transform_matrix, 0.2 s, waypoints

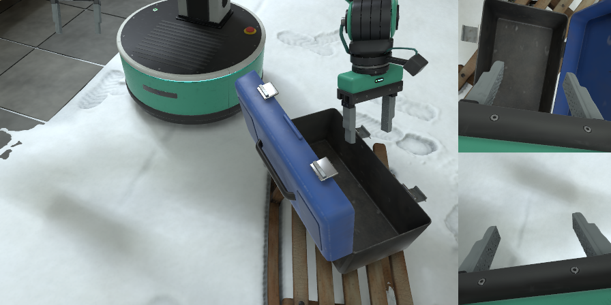R 481 -83 526, 54 22 -81, 42 -91 3, 90. L 594 686 546, 30 27 -91, 69 -72 1, 74. Camera 1180 626 1076, -61 -24 -75, -37 93 1
right matrix: 0.730 0.420 0.539 0.481 0.359 -0.907 0.221 -0.083 0.581 0.033 -0.813 0.526; gripper: 0.090
left matrix: 0.654 0.694 0.301 0.594 0.639 -0.720 0.272 0.686 0.406 0.014 -0.914 0.546; gripper: 0.074

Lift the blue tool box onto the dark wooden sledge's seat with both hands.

right matrix: 0.732 0.419 0.538 0.482 0.359 -0.908 0.219 -0.085 0.579 0.033 -0.814 0.526
left matrix: 0.718 0.681 0.144 0.651 0.606 -0.713 0.353 0.599 0.343 -0.166 -0.925 0.599; gripper: 0.090
